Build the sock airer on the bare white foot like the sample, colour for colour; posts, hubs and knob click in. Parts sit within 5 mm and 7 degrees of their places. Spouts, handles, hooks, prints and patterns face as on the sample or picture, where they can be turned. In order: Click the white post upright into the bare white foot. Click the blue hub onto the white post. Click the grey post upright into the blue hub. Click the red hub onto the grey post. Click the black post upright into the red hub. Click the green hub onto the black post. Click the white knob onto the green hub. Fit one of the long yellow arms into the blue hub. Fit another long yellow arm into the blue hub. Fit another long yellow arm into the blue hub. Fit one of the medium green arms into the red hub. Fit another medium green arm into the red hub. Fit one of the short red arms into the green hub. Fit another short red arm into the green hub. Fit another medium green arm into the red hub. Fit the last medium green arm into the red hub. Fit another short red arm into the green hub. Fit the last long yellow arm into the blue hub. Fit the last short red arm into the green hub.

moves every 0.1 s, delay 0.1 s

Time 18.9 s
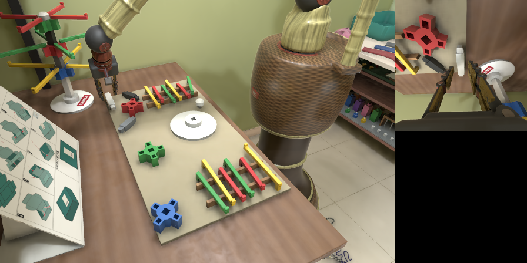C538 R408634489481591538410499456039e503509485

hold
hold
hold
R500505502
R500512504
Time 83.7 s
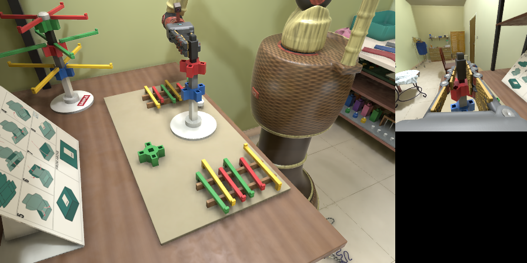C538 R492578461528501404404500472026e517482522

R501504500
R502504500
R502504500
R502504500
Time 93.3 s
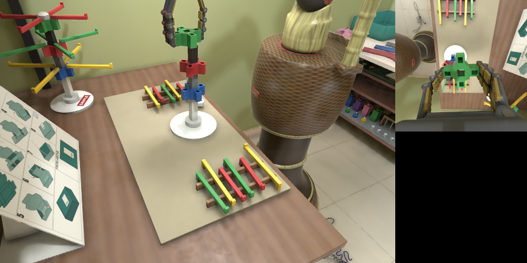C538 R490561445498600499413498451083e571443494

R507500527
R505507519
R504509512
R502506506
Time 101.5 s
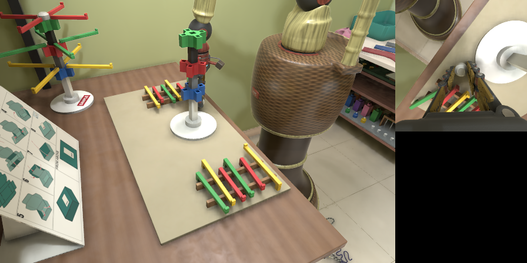C538 R499641489499600500462500407033e529473495

R502448498500502500500
R500436496500505500500
R501433495500509500500
R500431494500512499500
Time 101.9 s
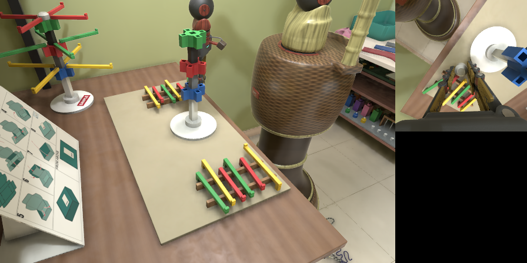C538 R500620488499600500458499409033e544459498

R500431494500514499500
R500431493500514499500
R501431493500515499500
R501431492500515499500
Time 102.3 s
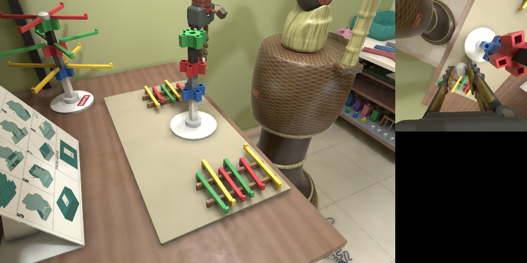C538 R500593485499600500442499418033e565446502

R500431491499516499500
R499434489499515499500
R497438486500515500500
R495448480500513500500
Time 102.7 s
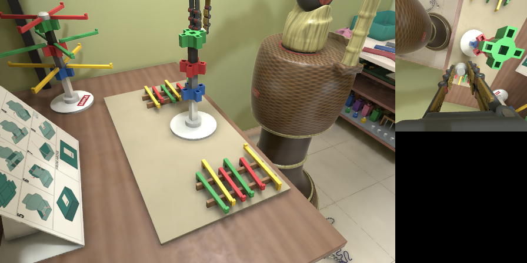C538 R500566481499600499426499432033e583439506

R493458473500512499500
R490468464500511499500
R488476459500510500500
R490488464499507500500
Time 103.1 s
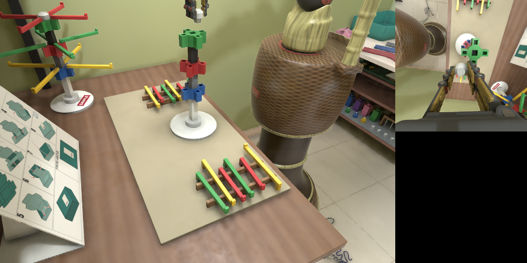C538 R497551468499600501416499445033e586438505

R494499473499504500500
R497507484
R499510492
R499507497
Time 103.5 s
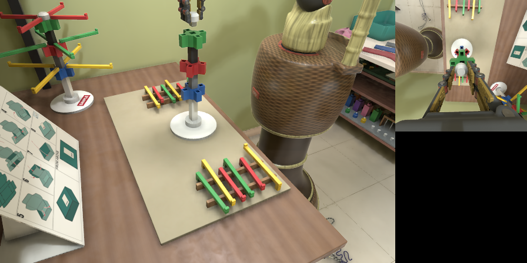C538 R494551458499600501414500450033e580439501

R500503499
hold
hold
hold
R501499502
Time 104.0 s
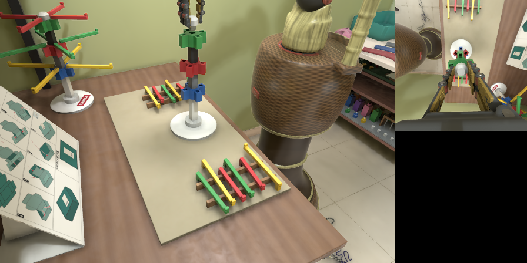C538 R494553457499600500414499450033e579439500

R501501502
R501503502500501499500
R501504501
R501504501
R501504501
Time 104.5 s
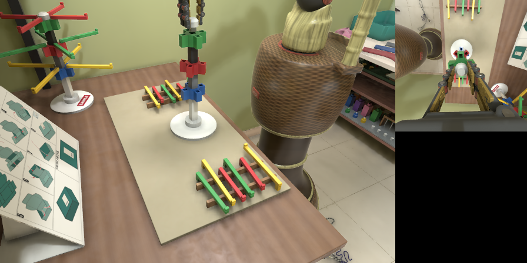C538 R494554457500600500413500450033e578440500

R502505502
R501505502
R501504502
R501504501
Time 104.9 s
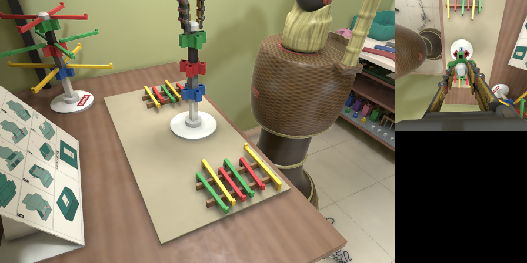C538 R494557457500600500413500450033e577440499

R501504501
R501504501
R501504502
R501504502
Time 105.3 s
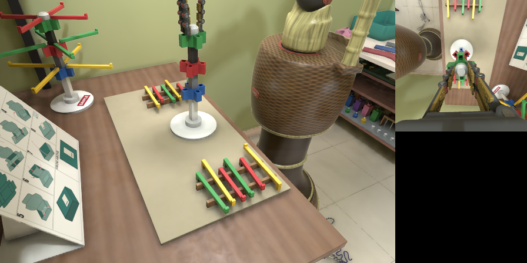C538 R494559457500600500413500450033e576440499

R501506502
R501507501
hold
hold
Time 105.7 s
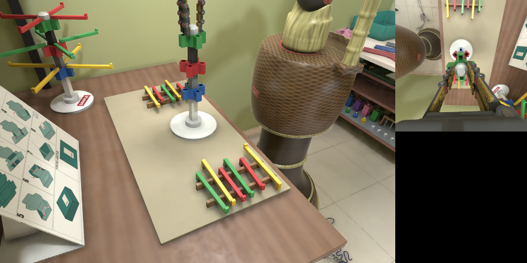C538 R494559457500600500413499450033e576441499

R502510502
R502514502
R502517502
R502519502
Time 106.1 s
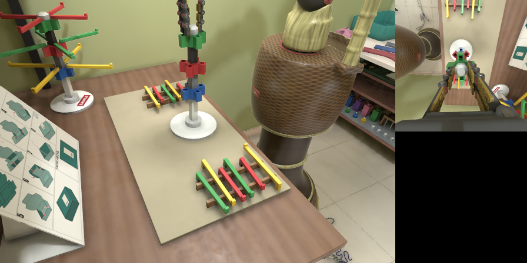C538 R494559457500600500413499450033e575441498

R502520502
R502521502
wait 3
R502510502500500500500
R501501502500500500516
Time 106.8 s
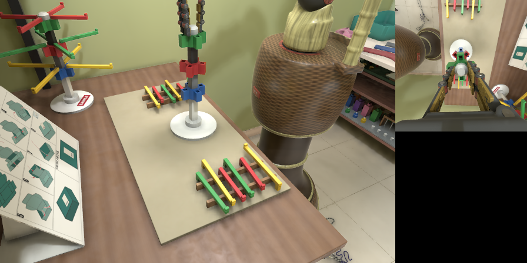C538 R494559457499600500413499450033e575441498

R501499502
hold
R502499502
hold
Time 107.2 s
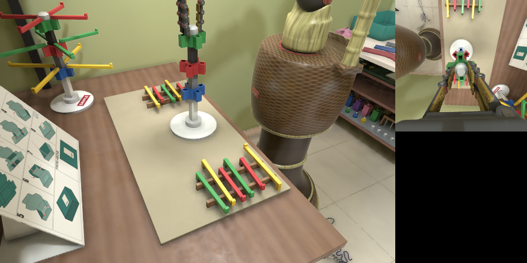C538 R494559457500600500413500450035e576441499

hold
R501498501
R501493501
R501487501
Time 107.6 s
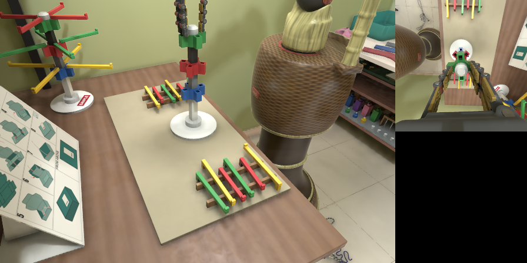C538 R494559457500600500413500450049e576441499

R501483502
R502484503
R502490503
hold
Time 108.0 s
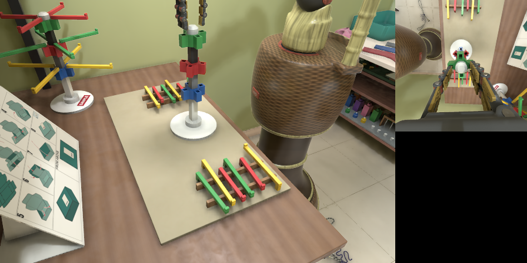C538 R494554457499600500413499450049e579440500

R500499501
R500499501500500500460
R501499501500500500460
R501499502500500500460
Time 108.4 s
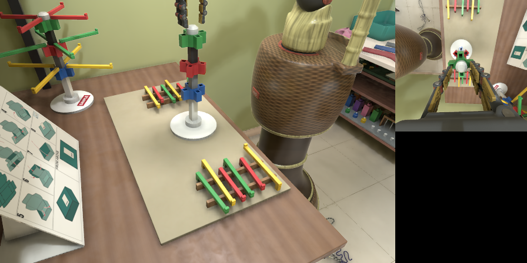C538 R494553457500600500413499450049e579440500

hold
hold
R501498501499500500460
R501498501499500500464
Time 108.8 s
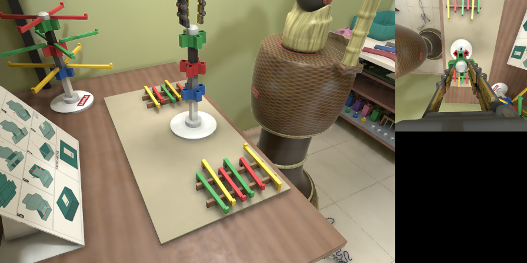C538 R494553457500600500413500450036e579440500

hold
hold
hold
hold
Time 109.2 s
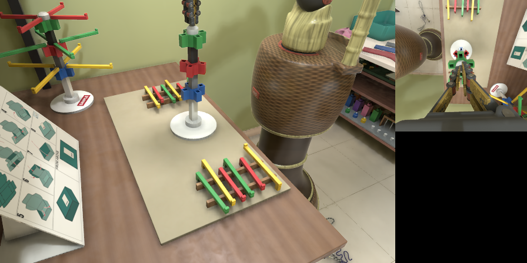C538 R494553457500600499413499450000e579440500

hold
hold
hold
R500491503500500500518
